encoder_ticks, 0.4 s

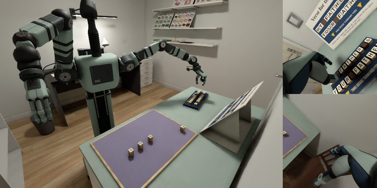R joints 165 -13 -38 114 -39 -18 -2, 482 -291 303, 0 0 -100, 100 0 0, 81, tips 13 -10 103, 18 89 104, 3 90 105, -11 90 102. L joints 159 59 -52 61 -21 -33 -38, 366 730 144, 0 0 -100, -94 -34 0, 21, tips 12 -16 104, 13 -63 105, 5 -36 62, -9 -34 55. Torso joints 691. Base. Camera 975 -213 561, -76 46 -45, 52 85 -1
3921,1898,1620,3350,1606,1838,2023,81,13,-10,103,18,89,104,3,90,105,-11,90,102,3852,2715,1453,2746,1806,1672,1614,21,12,-16,104,13,-63,105,5,-36,62,-9,-34,55,691,0,0,2048

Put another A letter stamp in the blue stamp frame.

3920,1898,1620,3349,1606,1838,2024,81,13,-10,103,18,89,104,3,90,105,-11,90,102,3871,2683,1363,2797,1732,1709,1654,29,13,-10,104,13,-68,105,5,-36,62,-9,-34,56,691,0,0,2048
